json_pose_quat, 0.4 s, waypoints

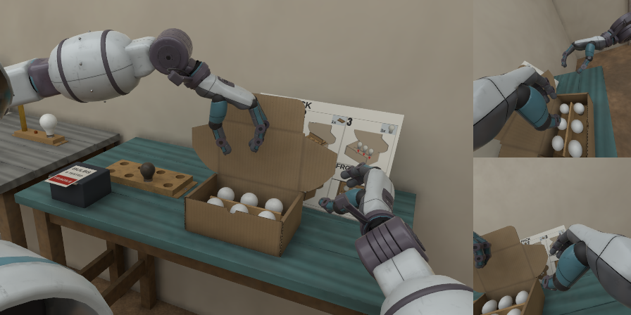R 816 -257 173, 52 75 -41, 83 -32 46, 60, tips 21 18 153, 30 98 155, 6 98 154. L 796 -28 233, 8 -13 -99, -60 79 -15, 41, tips 21 -27 153, 34 -88 154, 9 -88 154. Base. Camera 23 -446 561, 81 45 -38, 49 -87 3
{"right": {"position": [0.816, -0.257, 0.173], "rotation": [0.116, -0.616, -0.573, -0.528], "gripper": 0.060, "thumb": [0.021, 0.018, 0.153], "index": [0.030, 0.098, 0.155], "middle": [0.006, 0.098, 0.154]}, "left": {"position": [0.796, -0.028, 0.233], "rotation": [0.019, -0.317, 0.945, -0.075], "gripper": 0.041, "thumb": [0.021, -0.027, 0.153], "index": [0.034, -0.088, 0.154], "middle": [0.009, -0.088, 0.154]}, "base": [0.000, 0.000, 0.000]}

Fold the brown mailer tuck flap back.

{"right": {"position": [0.816, -0.257, 0.172], "thumb": [0.022, 0.017, 0.153]}, "left": {"position": [0.803, -0.021, 0.288], "rotation": [-0.019, -0.511, 0.849, -0.133], "index": [0.034, -0.088, 0.155]}}
